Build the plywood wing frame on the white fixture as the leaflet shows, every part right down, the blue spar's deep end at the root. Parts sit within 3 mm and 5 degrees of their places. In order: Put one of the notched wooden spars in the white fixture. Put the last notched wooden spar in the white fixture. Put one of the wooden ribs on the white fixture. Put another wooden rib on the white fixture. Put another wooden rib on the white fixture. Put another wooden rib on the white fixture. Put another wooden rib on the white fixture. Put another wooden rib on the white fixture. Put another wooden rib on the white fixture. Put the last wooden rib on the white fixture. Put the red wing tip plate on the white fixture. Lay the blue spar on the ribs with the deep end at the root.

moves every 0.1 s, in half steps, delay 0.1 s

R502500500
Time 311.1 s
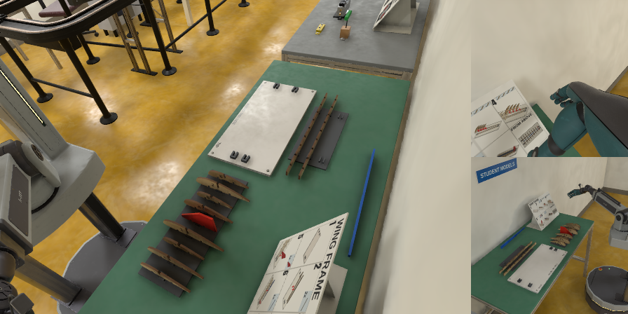C548 R434636263580557519516510402093t515490622i521603619m504605623r487605619l472601598e373613301

hold
Ri501500500r500493502l500498501
Ri502500500m501500500r500464501l501481507
Rm502500500r501442485l504457503
Ri502500500m502500500r503438464l509439482
Rr504460461l509450468
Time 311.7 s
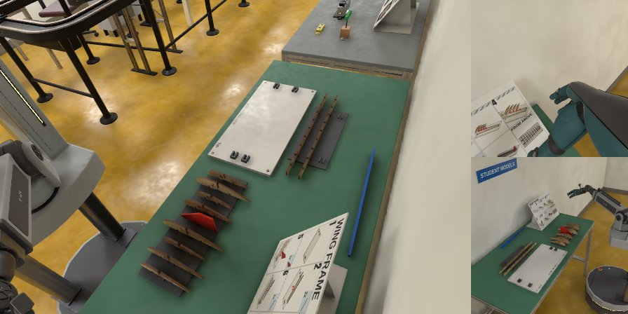C548 R434636263580557519516510402093t515490622i523603619m505605623r487572621l473583605e373613301

Rr503482471l507473470
Rr501495487l503492483
hold
R502496498
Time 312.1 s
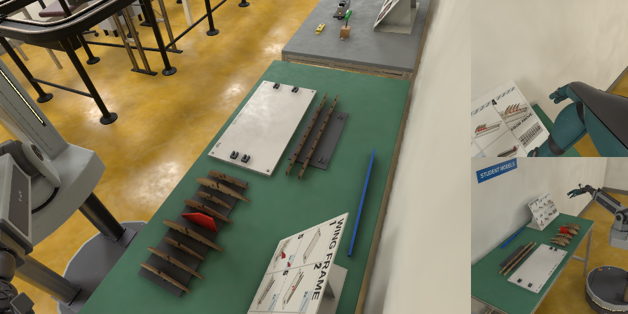C548 R434636263580557519516510402093t515490622i524603619m506605623r491532581l481533574e373613301

R502486498r500500498l501500498e500484500
R502470498l501500499e500468500
R500456498e500456500
R500448500e500448500
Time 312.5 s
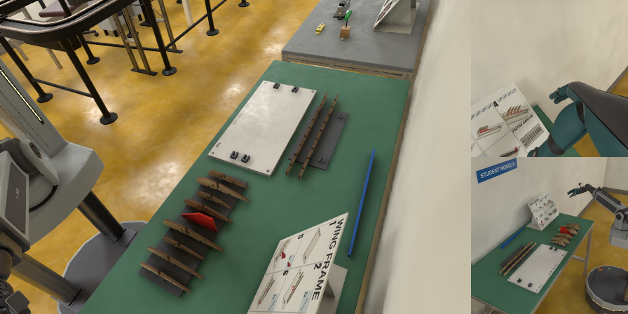C548 R434632263580557519516510402093t515490622i524603619m506605623r491531579l481532571e373609301

R502450500e500450500
R502454500e502454500
R502456498e500454500
R502454498e500454500
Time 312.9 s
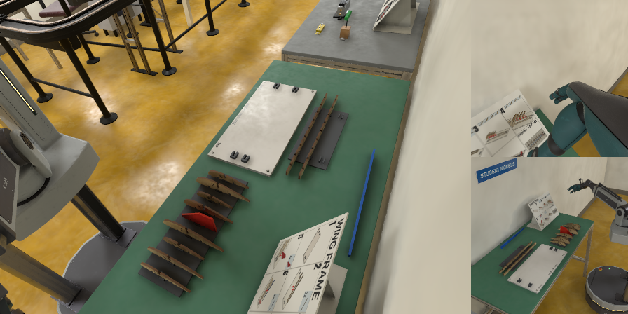C548 R434622263580557519516510402093t515490622i524603619m506605623r491532579l482532571e373598301

R502462498e502462500
R502464500e500464500
R502470500e500468500
R502482500e500478502
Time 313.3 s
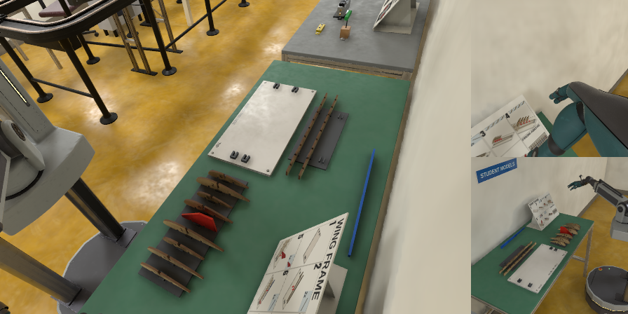C548 R434614263580557519516510402093t515490622i524603619m506605623r491532579l482532571e373589301

R502494498
hold
hold
hold
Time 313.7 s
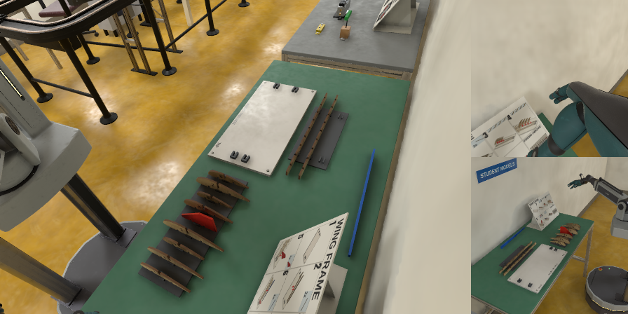C548 R434610263580557519516510402093t515490622i524603619m506605623r491532579l482532571e373587301

hold
B500502500
B498507500
B496515500
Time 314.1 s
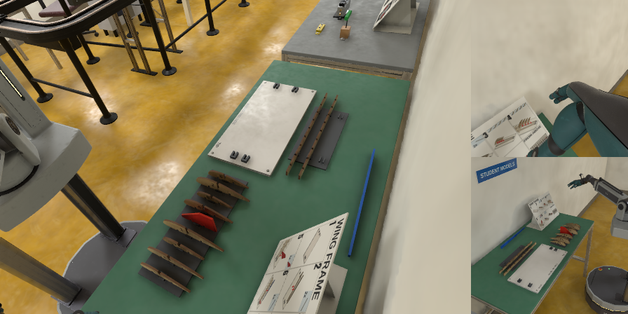C548 R434610263580557519516510402093t515490622i524603619m506605623r491532579l482532571e373587302

B494523500
B493530500
B491537500
B490543500
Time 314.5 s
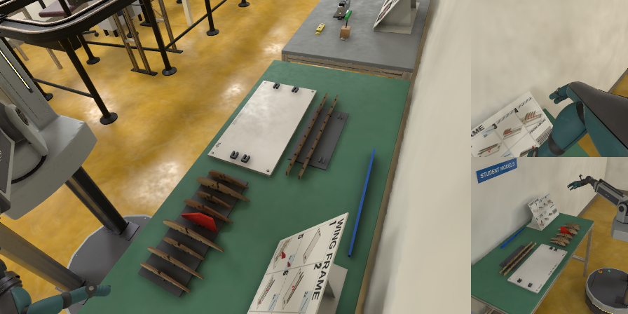C548 R436610275580557519516510402093t515490622i524603619m506605623r491532579l482532571e375587311

B488549501
B487553501
B487556500
B486558500
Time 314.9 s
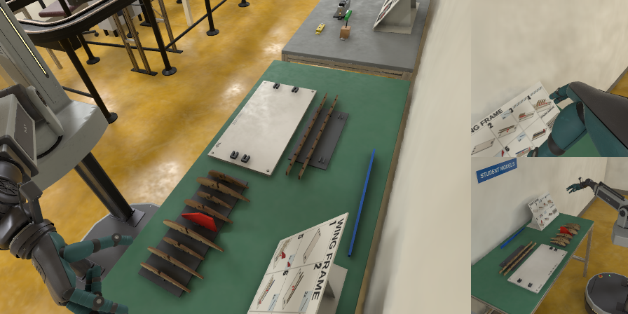C548 R440610293580557519516510402093t515490622i524603619m506605623r491532579l482532571e379587332

B486558500
B486559500
B486558500
B487554501
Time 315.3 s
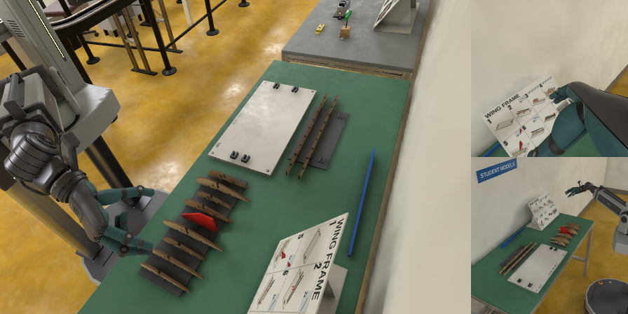C548 R445610322580557519516510402093t515490622i524603619m506605623r491532579l482532571e384587357

B488550501
B489545500
B490539500
B492534500
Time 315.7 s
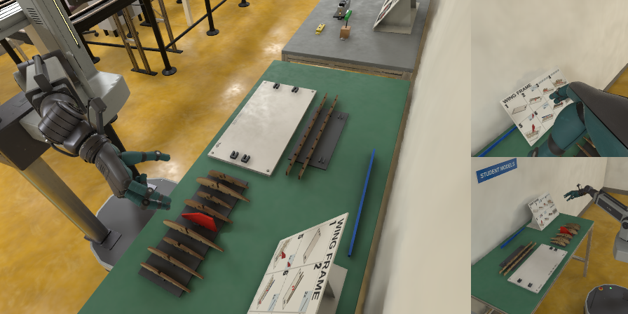C548 R449610343580557519516510402093t515490622i524603619m506605623r491532579l482532571e388587379

B494527500
B496519500
B497510500
hold
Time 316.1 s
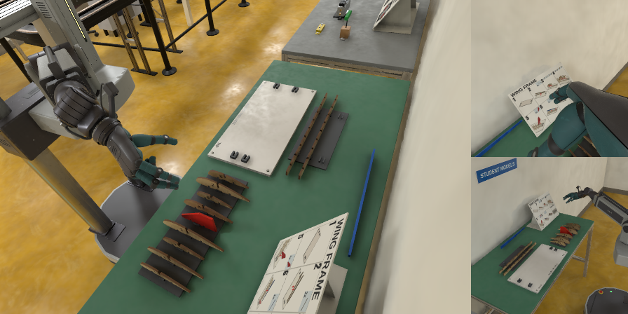C548 R452610354580557519516510402093t515490622i524603619m506605623r491532579l482532571e391587391

hold
hold
hold
hold
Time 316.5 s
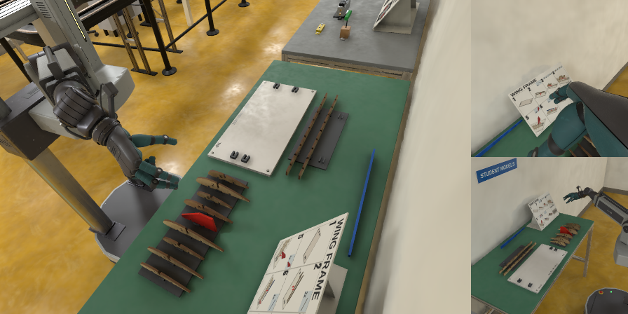C548 R451610354580557519516510402093t515490622i524603619m506605623r491532579l482532571e390587392

hold
hold
R508504502500498502500
R528510508498496504500
R556518518498490508500
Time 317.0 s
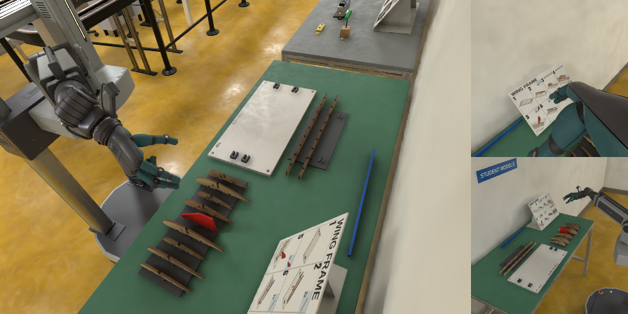C548 R452611354579558520517510402093t515490622i524603619m506605623r491532579l482532571e391587392

R584530530496484512500
R610542546492478516500
R634552566490474518500
R652560586488470520500
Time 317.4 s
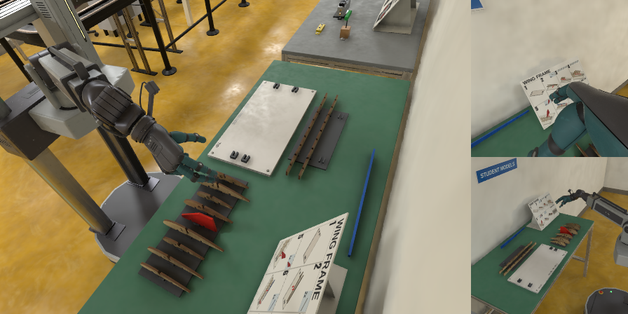C548 R468617361572564526527508404093t515490622i524603619m506605623r491532579l482532571e406589393

R664568608486464522500
R672574632484460524500
R672580654482460524500
R666584674480458522500
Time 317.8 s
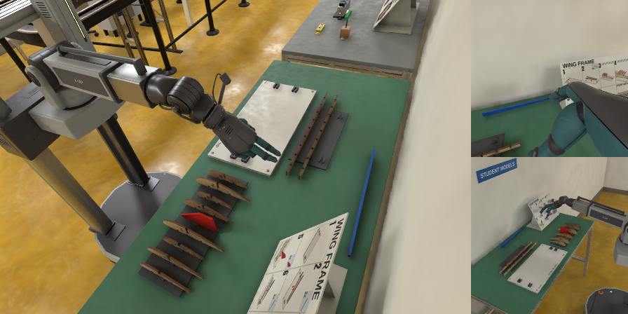C548 R506634388549580535552505415093t515490622i524603619m506605623r491532579l482532571e438595403

R650582684478458518500
R632580690478458516500
R610576686480462514500
R588568674482466512500
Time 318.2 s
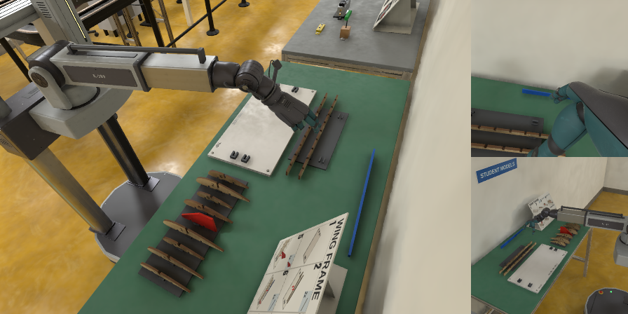C548 R536652428526591532575502434093t515490622i524603619m506605623r491532579l482532571e472606430

R568558654484470508500
R552548628486476506500
R534536594490482504500
R516518552496490502500
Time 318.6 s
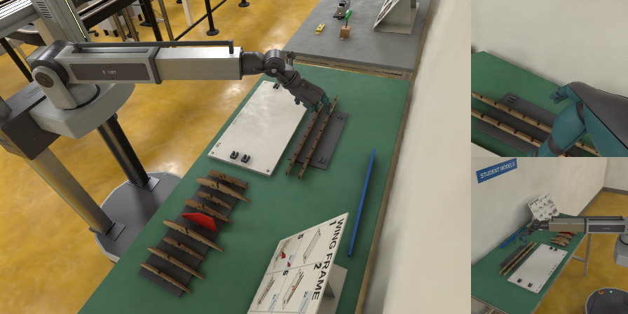C548 R549665458514596525587500450093t515490622i524603619m506605623r491532579l482532571e490615456

R506508522
R500502502500498500500
hold
hold
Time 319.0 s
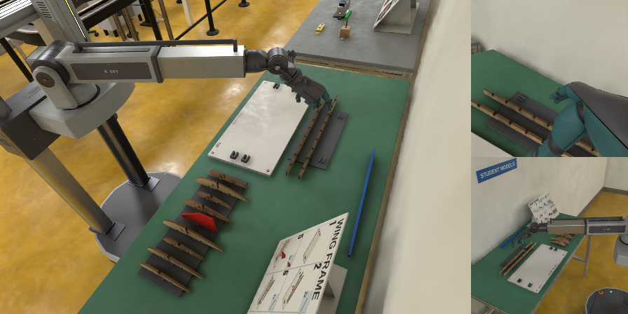C548 R550666463513596524588500453093t515490622i524603619m506605623r491532579l482532571e492617462

hold
hold
R500498496
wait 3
R500512498t500503500i500498501m500497500
R500526498t500507500i500495502m500493500
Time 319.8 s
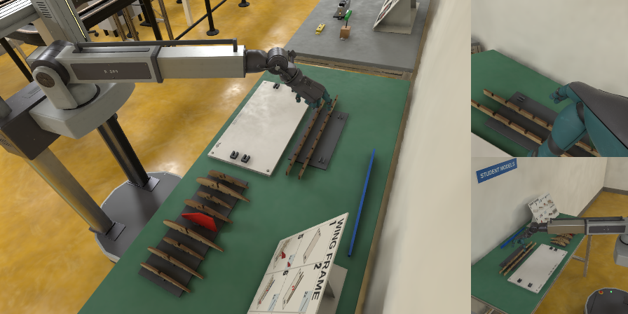C548 R550666463513596524588500453093t515490622i524603619m506605623r491532579l482532571e492617462

R498532498t500510500i500492503m500490500
R498532496t500511500i500490503m500489500
R498534496t500511500i500489502m500489500
R498536498t500511500i500489501m500489500
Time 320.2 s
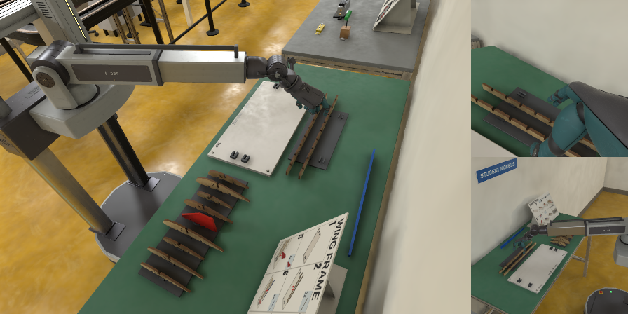C548 R550674463513596524588500453078t515501622i524594622m506594623r491532579l482532571e492622462

R500532498t500510500i500489501m500489500
R500532498t500508500i500489500m500489500
R498532498t500506500i500489500m500489500
R498528498t500505500i500489500m500489500
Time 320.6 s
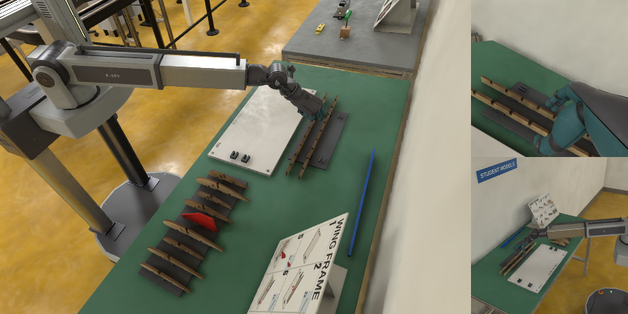C548 R550681463513596524588500453053t515513622i524580623m506580623r491532579l482532571e492629462

R500516498t500506500i500489500m500488500
Rt500507500i500489500m500489500
Rt500508500i500495500m500495500
Rt500508500i500495500m500496500
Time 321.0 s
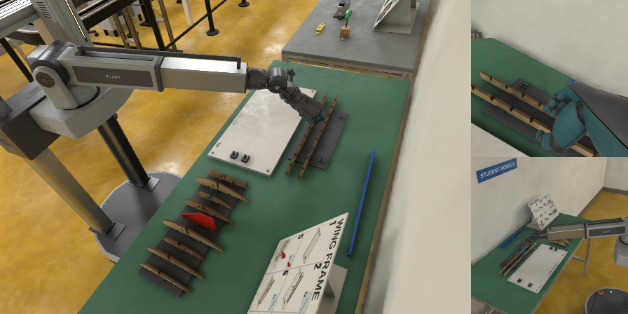C548 R550684463513596524588500453032t515520622i524567623m506566623r491532579l482532571e492632462

Rt500508500
R500502498t500505500
R500516498502500502500t500506500
R500532498t500504499i499498500m500498499l501500500
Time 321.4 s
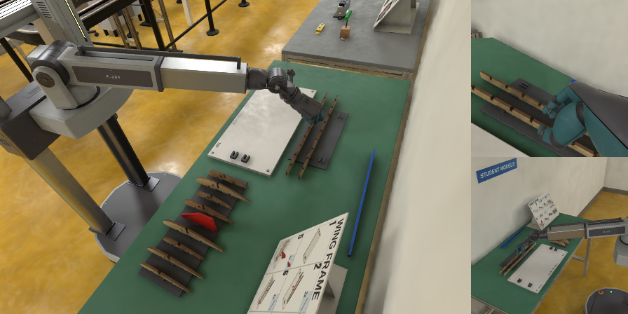C548 R550684463513596524588500453021t515528622i524563623m506564623r491532579l482532571e492632462

R500538498t500503500i499500500m501500500
R500532500i500501500
R500520500m500501500
R500506498
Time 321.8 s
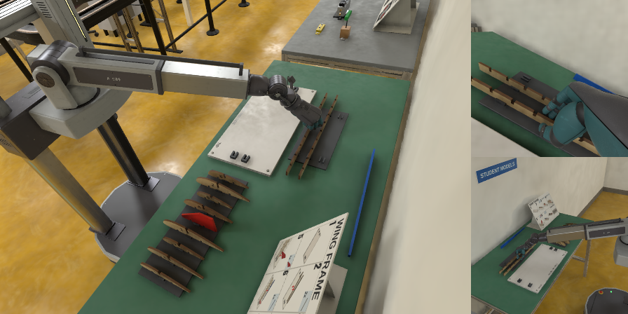C548 R550692463512596525588501453017t515531622i523563623m507564623r491532579l482532571e493638462

hold
Rt500502499i500497499m500499500
Rt500506500i500494499m500496500
Ri500495499
Ri500498500m500495500
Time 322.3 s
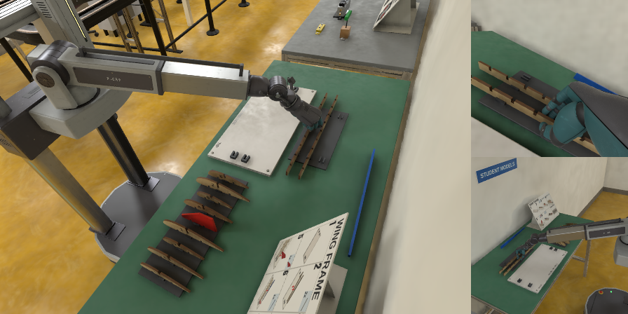C548 R550692463512596525588501453011t516534622i524560622m506562623r491532579l482532571e493639462

Rt499505500i500498500m500495500
Rt499505500i500496499m500495500
Rt500505500i500495499m500495500
Rt500500499i500497499m500501500
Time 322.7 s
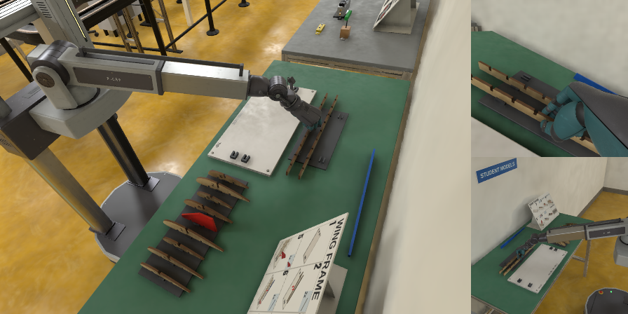C548 R550692463512596525588501453004t515538623i524558622m506557623r491532579l482532571e493639462

Rt501509496i499498499m500497498r500499498l500500499
Rt502516492i498495498m499493496r500499496l501499497
Rt503522490i498492497m499490495l502499496
Rt502520491i498491497r500499496l502500496
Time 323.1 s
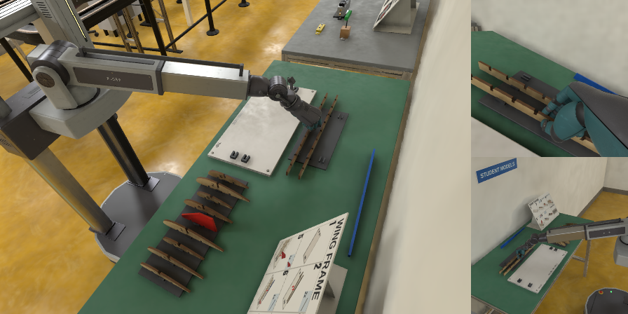C548 R550692463512596525588501453002t515540622i524557621m506556623r491531576l482532569e493639462

Ri498490497r500499496l502500496
Rr500499496l501499496
Rr500499496l501499496
Rr500499496l501499496
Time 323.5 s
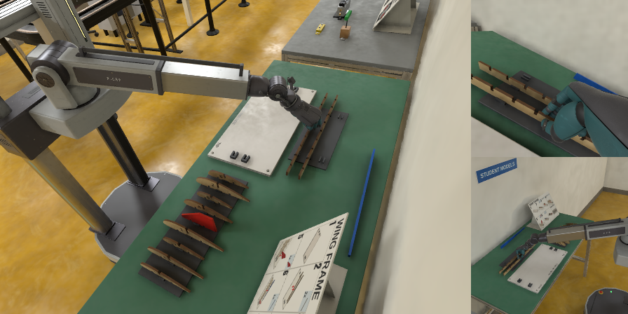C548 R550692463512596525588501453001t515540622i524556622m506556622r492530572l483531563e493639462

hold
R500498498t502518492i498491497r500499496l501500497
R498484498500498500500t502516493i498492497m500492496r500499496
R496470500500496500500t502515494i499493498r500499496
R470464514498500500500t502514494m500493497r500500496l500501499
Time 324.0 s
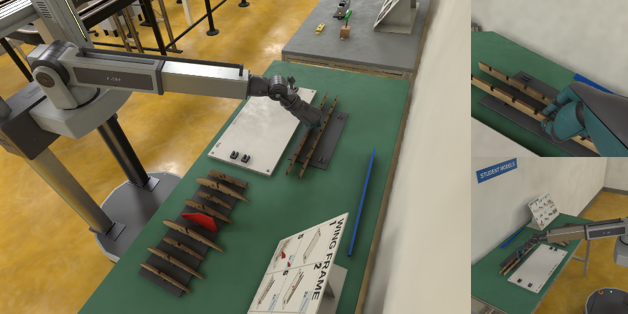C548 R550691463512596525589501454001t515540622i523556622m506556622r492528568l484530559e493638461

R438466530498504498500t502513495l500501499
R416468544500506498500t501513495i499494498
R406470550500508500500m499493497r500500497
R404472550498510500500t501513495i499495499
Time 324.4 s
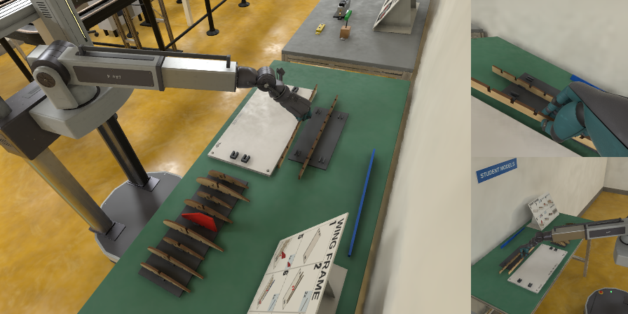C548 R541685467513596524588500453001t515540622i524556621m507556623r492528566l483531557e481632467

R408474548498508500500
R424486538500506500500r500501498
R450498526500504502500m500494497
R474504514500502502500t502512495
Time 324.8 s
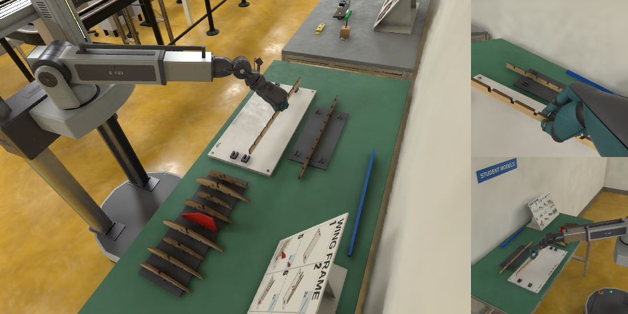C548 R520679479516596522585498447002t515539622i524556621m506556623r492528564l483531556e462627478

hold
hold
hold
R502510496500500502500
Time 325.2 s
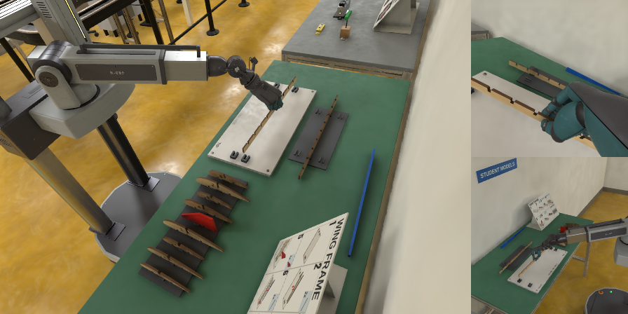C548 R516679481515596521584499446002t515539622i524555621m507556623r492529564l483531556e459627480

R502522496498500502500
R504530496498500502500
R504530496498500502500
R502524496
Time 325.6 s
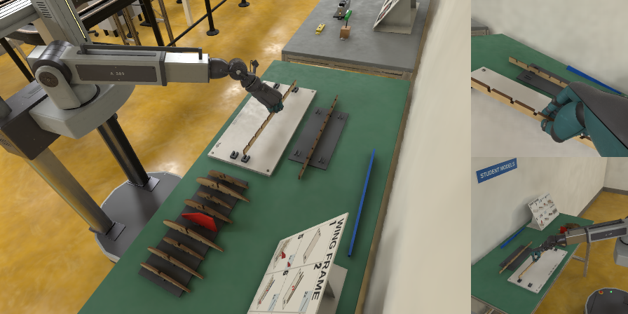C548 R517682480514597521584499446002t515539622i524555621m507556623r492529564l483531556e460631480

R500516498
hold
R498502500
R496502500
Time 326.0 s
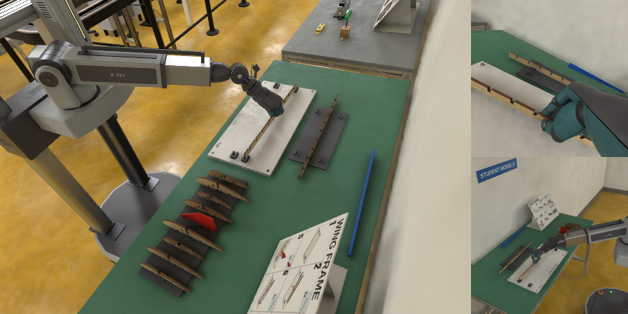C548 R517687480514597520584499446002t515539622i524555621m507556623r492529564l483531556e460634480

hold
R502504500
R504508500
hold
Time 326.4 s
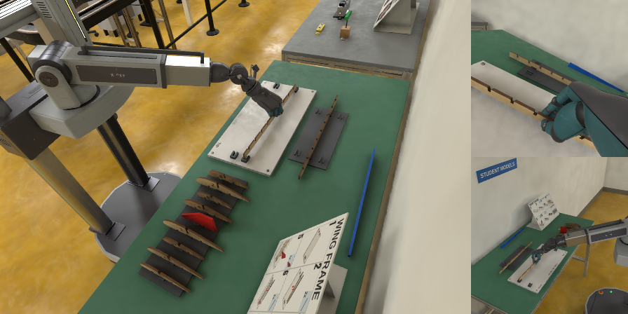C548 R517688481514597520584499446002t515539622i524555621m507556623r492529564l483531556e460634481

hold
hold
R500504498
R500508500
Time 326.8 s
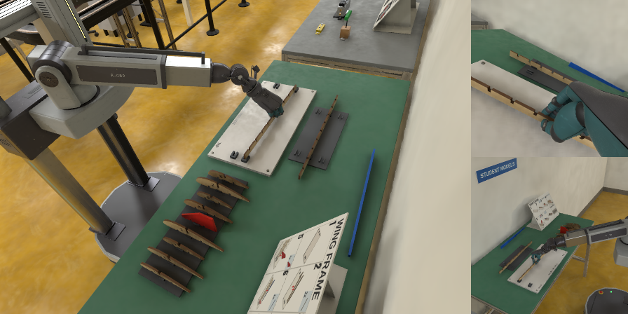C548 R517689481514597520584499446002t515539622i524555621m507556623r492529564l483531556e460635481

R502506498
R504504496
R502504498
R500506498502500498500
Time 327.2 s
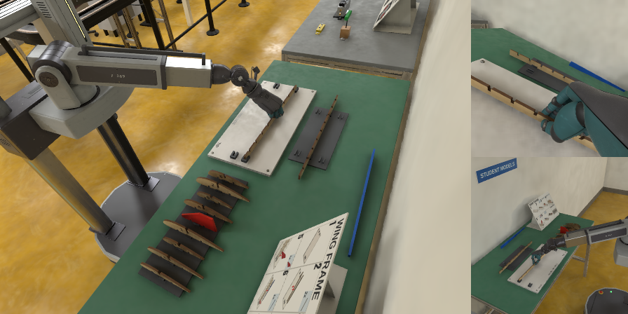C548 R517690481514597520584499446002t515539622i524555621m507556622r492529564l483531556e460636481

R500506498
R500504498
R500502498
hold
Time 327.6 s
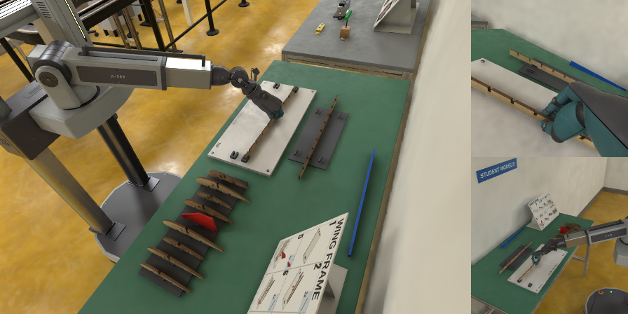C548 R517691481515597521584499446002t515539622i524555621m507556622r492529564l483531556e460637480

hold
Rt501506498i499498500m500497499r500500499
Rt499500500i500501500m500501500r500500501l500500501
Rt500499500r499500500l499500500
Rm500501500r500500499l500500499
Rt500499500i500501500m500501500r500500499l501500500
Rt500499500m500501500l501500500
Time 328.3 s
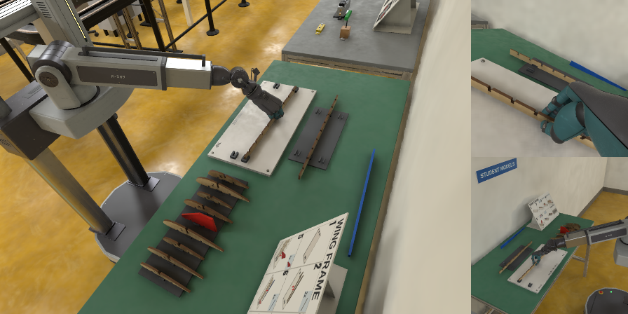C548 R517691481514597521584499446005t514537622i524557622m507558623r492529564l483531556e460637480

Rt500495500i500505501m500505500r500500501l500500501
R500496496t501492500i500509501m500508500r499501507l500499505
R500484498t501491500i500510501m500509500r499501506l500500509
R502472498l500501510
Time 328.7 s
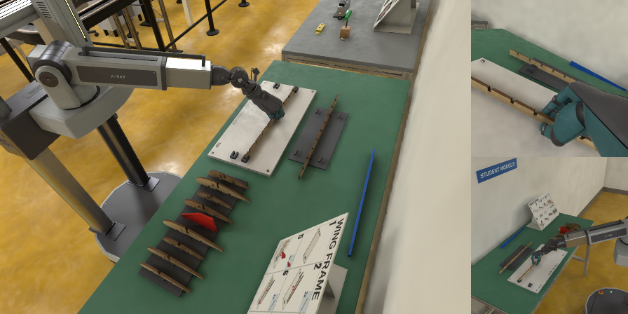C548 R517691481514597521584499446013t514533622i524561623m507562623r492529566l483531557e460637480

R510462494i500503500r500501503l500500506
R522460486t500503500i500498500m500498500r500502507l500502508
R548470472502496500500t500505499i500499500m500499500l500501506
R574486458502494500500t500510497i499497499m499497499r500500502l500501503
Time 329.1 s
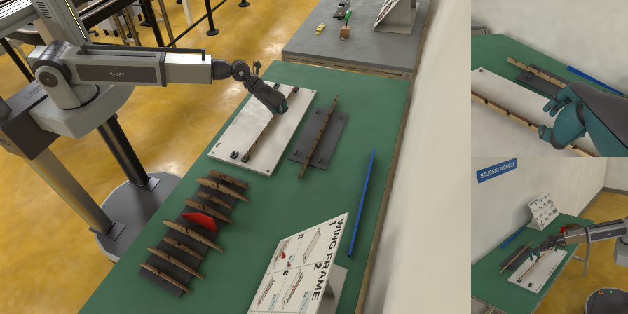C548 R520683479514597521584499446023t515529622i524566623m507567623r492531576l482531568e462631479

R588496450502494500500t500502500i500498500m500498500r500500501l500501502
R590500448502496500500t500501500i500499500m500499500
R588500450502496498500t500503500i500498500m500498500r500499498l501500499
R586502452502494498500t500498500i500499500m500499500r499500500l500500501
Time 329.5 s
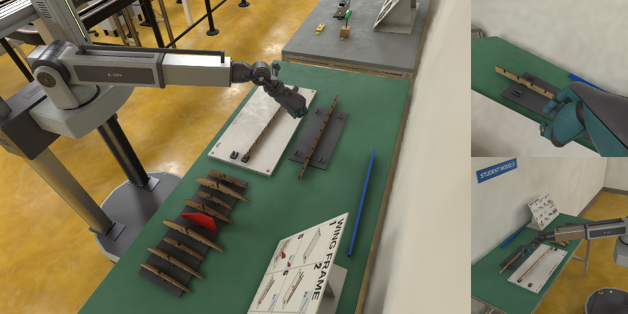C548 R539682469513596523586501450016t515533621i524565623m507565622r492531578l482532570e479630470

R586504452502494500500t500501500l501500500
R580504454502496500500t500496501r500500501l500500501
R562508466
R540512476500498498500
